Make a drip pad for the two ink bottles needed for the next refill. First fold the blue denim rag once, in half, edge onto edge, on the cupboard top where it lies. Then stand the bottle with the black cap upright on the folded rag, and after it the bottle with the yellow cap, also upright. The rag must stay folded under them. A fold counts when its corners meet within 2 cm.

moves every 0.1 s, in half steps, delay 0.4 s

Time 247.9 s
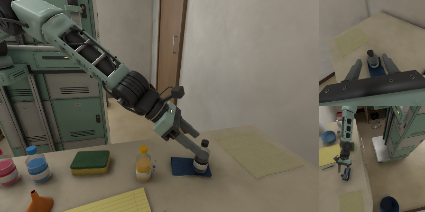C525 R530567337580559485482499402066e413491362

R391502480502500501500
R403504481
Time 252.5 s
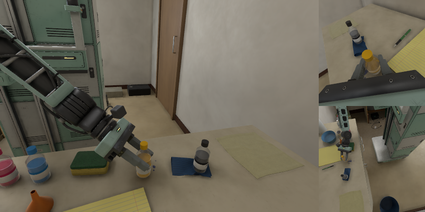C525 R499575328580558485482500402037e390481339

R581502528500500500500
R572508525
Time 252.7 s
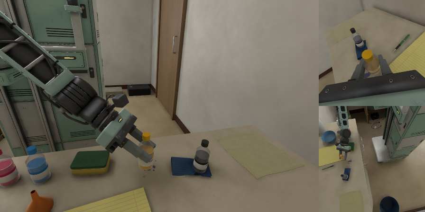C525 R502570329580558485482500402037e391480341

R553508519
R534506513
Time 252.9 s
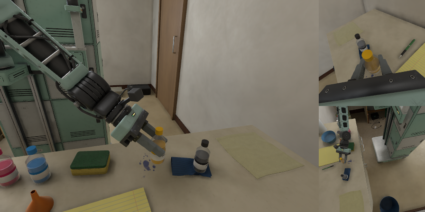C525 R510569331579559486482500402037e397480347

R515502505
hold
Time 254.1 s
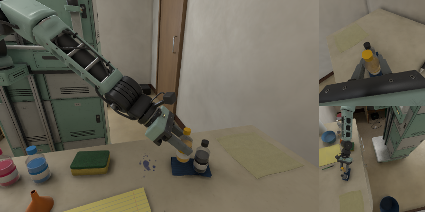C525 R527574337579559486483500401037e411492357

R500508500
R499504502500500500523
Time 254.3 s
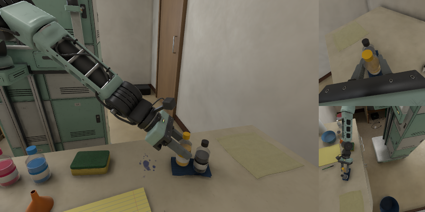C525 R527577337579559487483500401037e411494356

hold
hold
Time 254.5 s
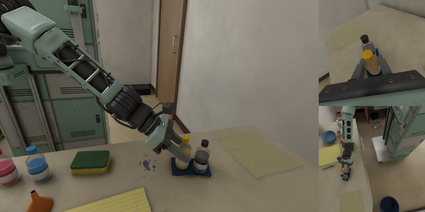C525 R527580337579559487483500401037e411496356

hold
hold
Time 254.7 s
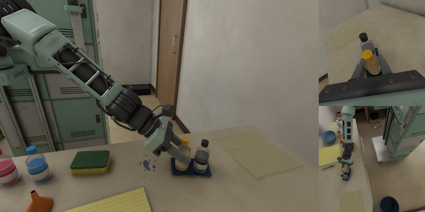C525 R527581336579559486483500401037e411497356

hold
hold
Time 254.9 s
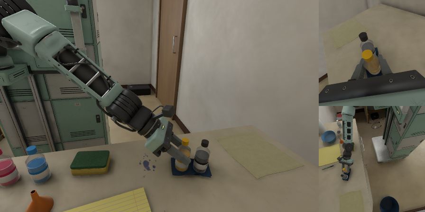C525 R527581337579559487483500401060e411497355

hold
R495488503
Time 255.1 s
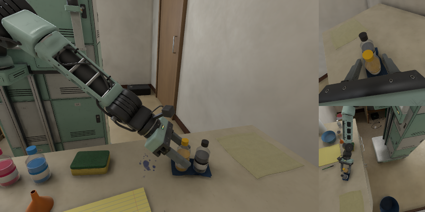C525 R527581337579559487483500401060e411497355

R486472504
R475448505e483440501
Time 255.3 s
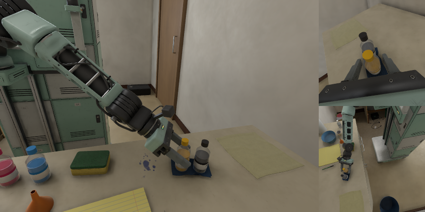C525 R527581337579559487483500401060e411497355

R464428507
R459414510
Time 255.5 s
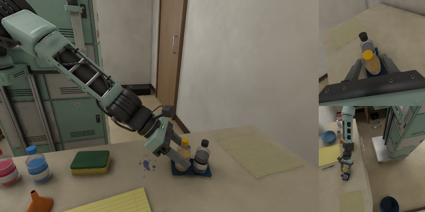C525 R527581337579559487483500401060e411497355

R455410511
R455412509500500500500
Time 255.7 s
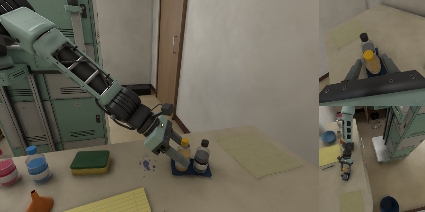C525 R525578337579559486483500401060e409491355

R460418508
R470438507
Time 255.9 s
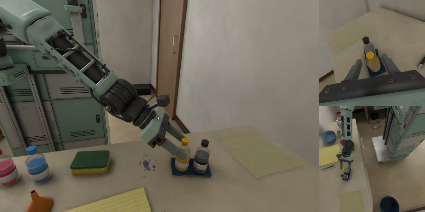C525 R522572337580559486483500401060e408487355

R481458507
R491482503
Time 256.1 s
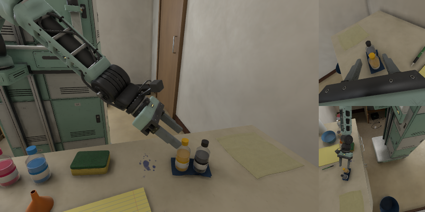C525 R517561338580559486483500401060e401473356

hold
R499498502
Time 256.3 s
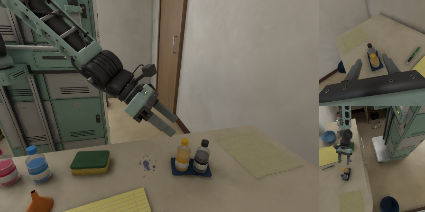C525 R514555339580559486483500401060e399470356

R499498502
hold
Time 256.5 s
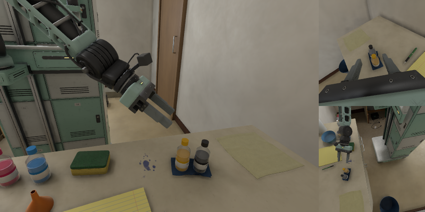C525 R512551339580559486483500401060e397466357

hold
hold
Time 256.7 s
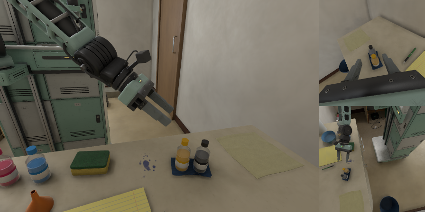C525 R511550339580559486483500401060e396465357

hold
hold
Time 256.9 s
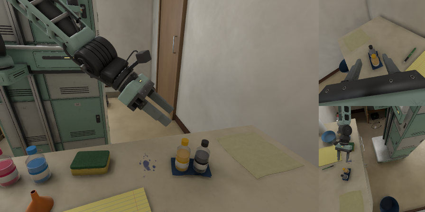C525 R511550339580559486483500401060e396465357

hold
hold
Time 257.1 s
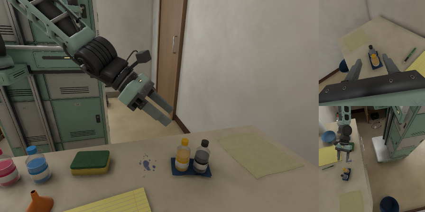C525 R511550339580559486483500401060e396465357

hold
hold
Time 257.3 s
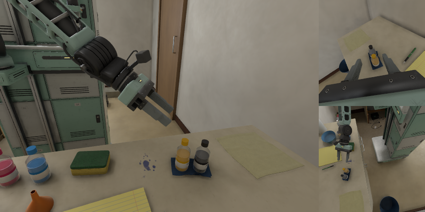C525 R511550339580559486483500401060e396465357

done
